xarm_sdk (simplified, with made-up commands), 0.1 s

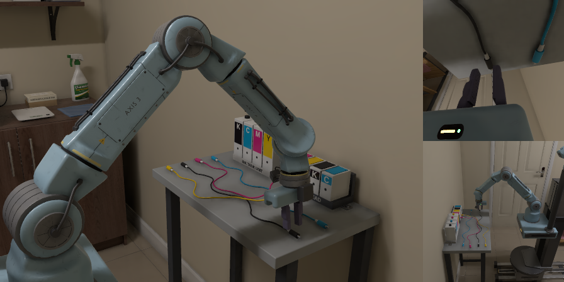R 586 -106 38, 1 -14 -99, 100 -1 1, 24. Camera -62 -721 525, 53 79 -32, 83 -55 0
arm.set_servo_cartesian([585.6, -106.3, 37.8, 179.6, 8.3, 89.4])
arm.set_gripper_position(288)

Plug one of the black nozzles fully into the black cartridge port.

arm.set_servo_cartesian([585.9, -108.5, 26.8, 179.6, 8.3, 90.4])
